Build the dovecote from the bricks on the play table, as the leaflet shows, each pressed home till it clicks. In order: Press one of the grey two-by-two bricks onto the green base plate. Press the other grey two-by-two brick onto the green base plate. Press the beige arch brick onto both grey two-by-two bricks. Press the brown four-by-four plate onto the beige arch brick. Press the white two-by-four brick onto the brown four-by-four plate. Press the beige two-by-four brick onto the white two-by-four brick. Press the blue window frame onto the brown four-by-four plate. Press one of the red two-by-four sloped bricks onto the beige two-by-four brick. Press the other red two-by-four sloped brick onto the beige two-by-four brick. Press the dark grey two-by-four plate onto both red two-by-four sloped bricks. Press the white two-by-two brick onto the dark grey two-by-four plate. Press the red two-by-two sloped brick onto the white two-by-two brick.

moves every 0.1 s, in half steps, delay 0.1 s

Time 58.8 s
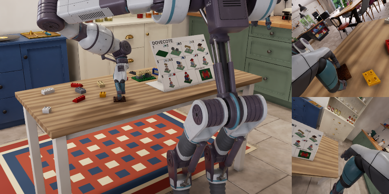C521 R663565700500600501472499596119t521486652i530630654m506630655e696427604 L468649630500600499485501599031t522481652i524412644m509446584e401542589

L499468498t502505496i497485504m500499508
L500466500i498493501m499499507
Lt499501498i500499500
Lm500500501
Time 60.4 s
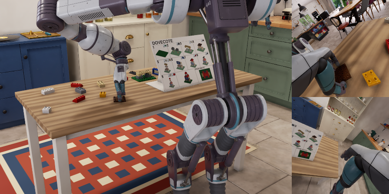C521 R663565700500600501472499596119t521486652i530630654m506630655e696427604 L468650630500600500485500599042t521485647i522400648m509445593e402543588

L500506500t501498498i501501498
L500512500t502495492i502505492
L500514500t502495492i502505492
L498510501t501496492i501504492
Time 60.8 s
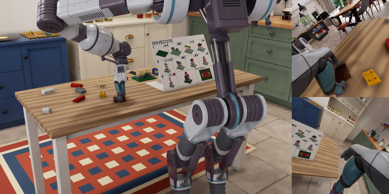C521 R663565700500600501472499596119t521486652i530630654m506630655e696427604 L468651630500600500485500599036t523481642i523404643m509445593e402543589

Lt501496493i501504494
L500502500t500498498i499500500
L502498499t500497502i501505501m500500498
L500494500t499497503i501507501m500500497
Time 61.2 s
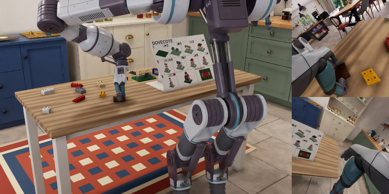C521 R663565700500600501472499596119t521486652i530630654m506630655e696427604 L468652630500600500485500599033t524478636i523404638m509445593e402544589

L500488500t500495499i501508497m500500496
L500482500t500493498m500500496
L500470500t501491497i501507497
L501458504m500500498
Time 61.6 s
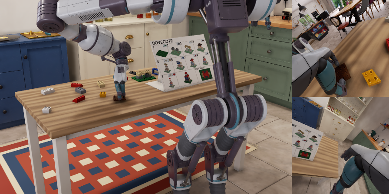C521 R663565700500600501472499596119t521486652i530630654m506630655e696427604 L468648630500600500485500599033t524479638i524406638m509445588e401542587

L511446528500496500500t500490498i501509498m500500498
L519442561500492500500e505486541
L529454594498488501500t500489497i501510497e514494576
L535472615498484501500e523506596
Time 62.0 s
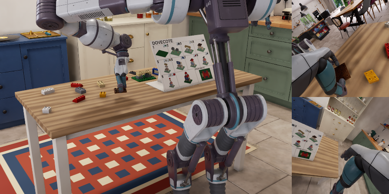C521 R663565700500600501472499596119t521486652i530630654m506630655e696427604 L470638638500600501482499598033t524479638i524406638m509445586e402540594

L536484625498484501500t501488497i502511497m500500499e530514602
L535486626501484502500e533512599
L534484624501484502500t500487497i502513497m500500498e535508594
L533484622501482502500t500486496i501513496e538506588
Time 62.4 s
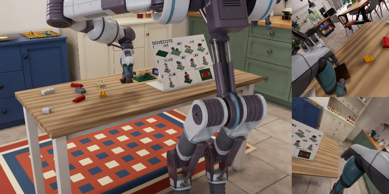C521 R663565700500600501472499596119t521486652i530630654m506630655e696427604 L478634666498600499469501595033t524479638i524406638m509445585e409542615

L533484622501484502500e544506588
L536486623503484501500t500485496i502514496m500500499e548506587
L538486623503484501500e552506587
L539486622501484502500t501483496i503516495m500500499e556506586
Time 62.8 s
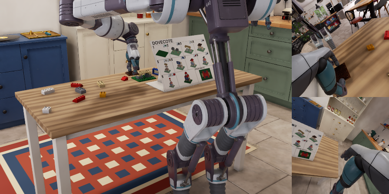C521 R663565700500600501472499596119t521486652i530630654m506630655e696427604 L484632687498600498460501592033t524479638i524406638m509445583e418543633

L539484622501484502500e562504586
L542486619503486501500e567504582
L542490610503486501500t501481495i502517494m500500498e567504575
L540500596501488502500e566508567
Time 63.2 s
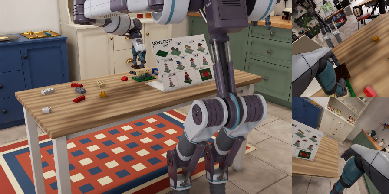C521 R662565700500600501472499596119t521486652i530630654m506630655e696427604 L493628712497600498450501587033t524479638i525406638m509445583e432544650

L528524569501492502500t501480495i502519494e552514547
L515542541503496501500
L503548514t501479494i503520493m500499499
L499536503
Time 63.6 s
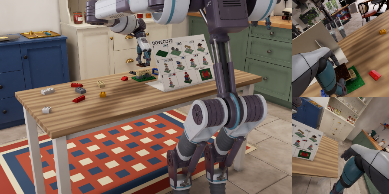C521 R663565700500600501472499596119t521486652i530630654m506630655e696427604 L498635724497600497446501584033t524479638i524406638m509445581e441548658

L499520498t501477493i503521493m500499499
hold
hold
hold
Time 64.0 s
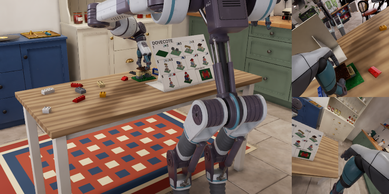C521 R663565700500600501472499596119t521486652i530630654m506630655e696427604 L498637724497600498446500584034t524479638i524406638m509444580e441550657

hold
hold
hold
L501508497501498502500
L503516497502496506500
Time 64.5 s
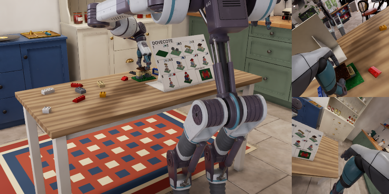C521 R663565700500600501472499596119t521486652i530630654m506630655e696427604 L498638724496600498445499583034t524479638i524406638m509444580e441550657

L503516497
L502510499
L500506500
hold
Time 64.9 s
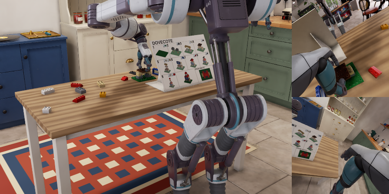C521 R663565700500600501472499596119t521486652i530630654m506630655e696427604 L498640724494600499444498583034t524479638i524406638m509444580e441551657

L500502500
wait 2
L503502501
L504500500500502500500
hold
L500502500
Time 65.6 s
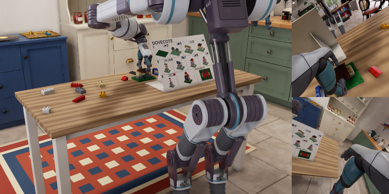C521 R663565700500600501472499596119t521486652i530630654m506630655e696427604 L499640724494600499445498584034t524479638i524406638m509444580e442551658

L498506501
L497510499498498501500
L497512499
L497516499
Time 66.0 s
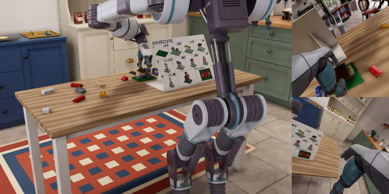C521 R663565700500600501472499596119t521486652i530630654m506630655e696427604 L499640724494600498444498583034t523479638i524406638m509444580e442551658

L497520499e503502501
L497524499
L497526499
L497528499
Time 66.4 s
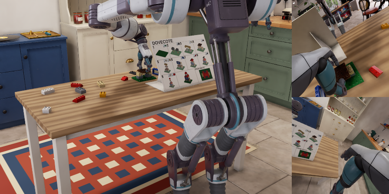C521 R663565700500600501472499596119t521486652i530630654m506630655e696427604 L499641724494600498444498583034t523479637i524405638m509444580e442551658

hold
hold
hold
hold
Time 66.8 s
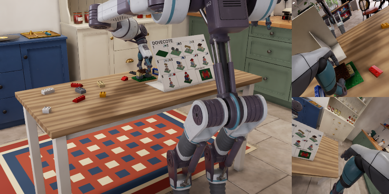C521 R663565700500600501472499596119t521486652i530630654m506630655e696427604 L499642724494600498444498583034t523479637i524405637m509444580e442551658

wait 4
L496516500t501487498i502513497m500500499
L496510500t500499500i500501500m500500499
L496506500t500501501i500500501m500500501
L496502500t498501502i499499502m500500501
L497500499i499499503
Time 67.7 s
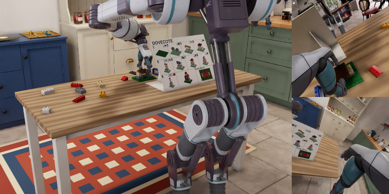C521 R663565700500600501472499596119t521486652i530630654m506630655e696427604 L499641724494600498444498583035t523479637i524404638m509444580e442551658

L498496501t499502504i499498504
L498482501t499506509i499499507
L498466501t499507512i498491515m500501506
L500454500t499508510i499491512m500502509e489472498
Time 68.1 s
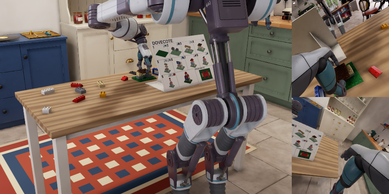C521 R663565700500600501472499596119t521486652i530630654m506630655e696427604 L498639724494600498444498583041t521484645i522401645m509444580e441550657

L502452499t500506505i500496505m500501509
L500466500t501503502i500498500m500500506
L500488500500500500500m500500504
Lt501501500
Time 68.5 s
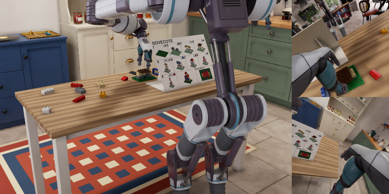C521 R663565700500600501472499596119t521486652i530630654m506630655e696427604 L498631724494600498444498583051t521491653i521393654m509446591e439546657

L500502500t500501500
Lm500500501
Lt499501500i500499500
Lt500505501i500494501
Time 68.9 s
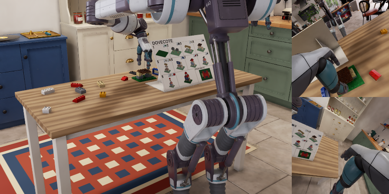C521 R663565700500600501472499596119t521486652i530630654m506630655e696427604 L498631724494600499444498583054t521492653i521391654m509446593e439546657

L500500500t500513500i500486500
Lt500517499i500483499
Lt500516498i501487498
Li501493498
